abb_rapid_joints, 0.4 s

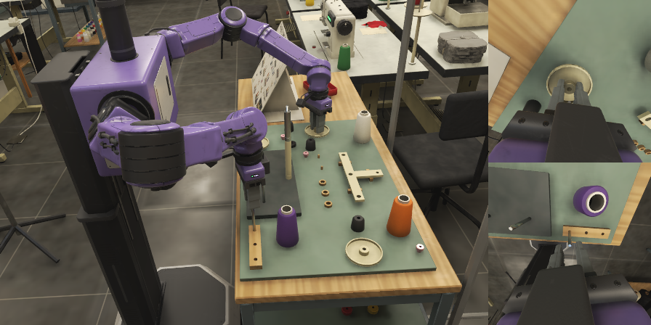R joints 135 60 38 140 73 79 -147, 336 -209 932, 0 0 -100, 23 -97 0, 26. L joints 99 38 52 73 88 73 -143, 588 285 831, 0 0 -100, 48 -88 0, 22. Torso joints 755. Base. Camera 343 -995 1589, -2 82 -57, 100 -3 -8
T_ROB_R: MoveAbsJ [135.3,60.0,37.6,140.3,73.2,79.2,-146.7], vmax, fine, tool0;
T_ROB_R: g_MoveTo 26.0;
T_ROB_L: MoveAbsJ [98.8,37.6,52.3,73.3,87.6,72.9,-142.8], vmax, fine, tool0;
T_ROB_L: g_MoveTo 22.4;
Set_torso [755.1];
Set_base [0.0,0.0,0.0];

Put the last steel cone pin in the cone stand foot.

T_ROB_R: MoveAbsJ [129.2,57.7,35.8,139.1,68.5,73.6,-142.0], vmax, fine, tool0;
T_ROB_L: g_MoveTo 0.0;
Set_base [-0.1,0.0,0.0];
